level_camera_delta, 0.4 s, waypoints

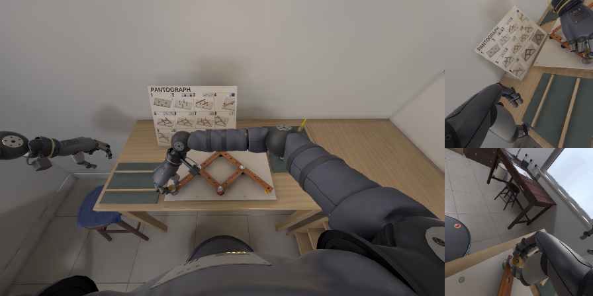R -204 570 235, 0 100 0, -80 0 -60, 18, tips 15 30 124, 24 62 125, 6 64 125, -10 40 61, -21 40 55. L -475 490 311, 0 100 0, -56 0 -83, 41, tips 15 -19 124, 24 -75 125, 6 -75 125, -10 -40 65, -21 -39 59. Base. Head -9 53. Camera 641, 0 80 61, 100 0 0

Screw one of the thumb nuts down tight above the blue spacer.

R501500498501578500485t505526490i498487496m500486494r500501496l500501497 L500500500500500500501t500500500i500500500m500500500r500500500l500499499 B500500500
